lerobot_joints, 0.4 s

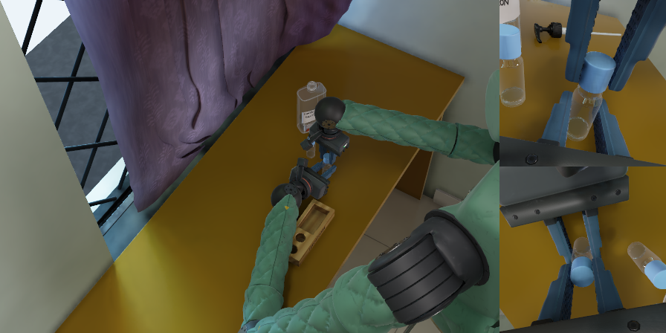R joints 26 22 -44 98 33 -101 121, 690 -85 86, 0 0 -100, 97 24 0, 22. L joints 23 25 -57 84 -74 29 -80, 691 -89 33, 23 -92 -31, -97 -24 0, 24. Torso joints 880. Base. Camera -254 763 1860, 49 -30 -82, -58 -81 -5
{"right_j1.pos": 25.7, "right_j2.pos": 21.9, "right_j3.pos": -44.0, "right_j4.pos": 98.2, "right_j5.pos": 33.3, "right_j6.pos": -101.0, "right_j7.pos": 120.6, "right_grip.pos": 20, "left_j1.pos": 23.5, "left_j2.pos": 24.8, "left_j3.pos": -56.8, "left_j4.pos": 84.3, "left_j5.pos": -73.8, "left_j6.pos": 29.3, "left_j7.pos": -80.4, "left_grip.pos": 22, "t1.pos": 880.0, "forward.pos": 0.0, "left.pos": 0.0, "turn_left.pos": 0.0}

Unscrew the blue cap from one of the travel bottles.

{"right_j1.pos": 33.4, "right_j2.pos": 27.8, "right_j3.pos": -55.8, "right_j4.pos": 98.3, "right_j5.pos": 42.5, "right_j6.pos": -95.1, "right_j7.pos": 75.6, "right_grip.pos": 0, "left_j1.pos": 23.5, "left_j2.pos": 24.9, "left_j3.pos": -57.0, "left_j4.pos": 84.4, "left_j5.pos": -74.0, "left_j6.pos": 29.2, "left_j7.pos": -80.3, "left_grip.pos": 0, "t1.pos": 879.7, "forward.pos": 0.0, "left.pos": 0.0, "turn_left.pos": 0.0}
